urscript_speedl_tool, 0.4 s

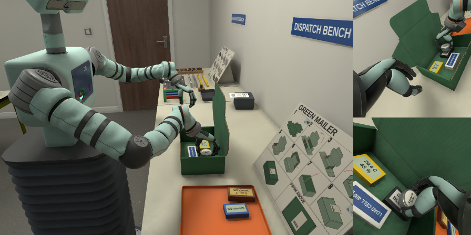R 95 532 823, -1 100 0, 100 1 2, 42, tips 12 10 104, 18 65 105, 3 66 105. L 28 423 1083, 1 97 -26, -92 11 38, 25, tips 13 -20 104, 17 -58 106, 3 -58 105. Base. Camera 585, -2 41 91, 100 5 0

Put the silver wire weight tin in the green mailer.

speedl(in_tool([0.000, 0.000, 0.033, 0.00, 0.00, 0.00]), a=5) # right
rq_move(168) # right
set_thumb([0.004, -0.001, 0.002]) # right
set_index([-0.003, -0.001, 0.002]) # right
set_middle([0.000, 0.000, 0.000]) # right
speedl(in_tool([0.001, 0.000, 0.000, 0.00, 0.00, 0.00]), a=5) # left
rq_move(176) # left
set_thumb([0.000, 0.000, 0.000]) # left
set_index([0.000, 0.000, 0.000]) # left
set_middle([0.000, 0.000, 0.000]) # left
set_base([0.000, 0.000, 0.000])
